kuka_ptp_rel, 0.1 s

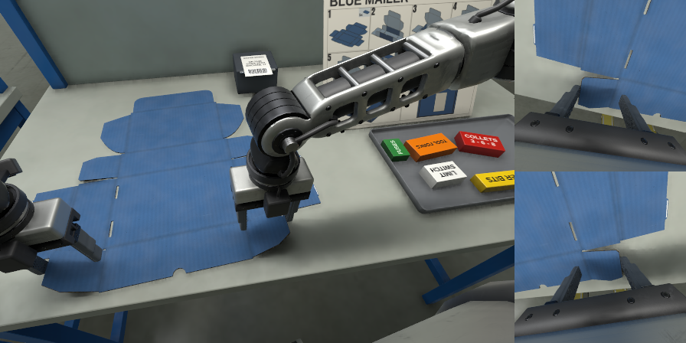R joints 92 39 -107 127 -98 74 -86, 320 -108 45, 0 3 -100, -9 -100 -3, 72. L joints 78 60 -91 125 -100 83 -119, 348 211 45, 0 -3 -100, -8 -100 3, 72. Torso joints 417. Base. Head -18 50. Camera 113 -24 436, 61 -20 -77, -31 -95 0

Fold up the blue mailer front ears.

R: PTP_REL {A1 0.50, A2 -0.68, A3 0.68, A4 -0.24, A5 0.98, A6 0.48, A7 0.27}
R: GRIP(70.2)
L: PTP_REL {A1 0.64, A2 -0.89, A3 0.50, A4 0.13, A5 0.78, A6 0.81, A7 0.91}
L: GRIP(70.2)
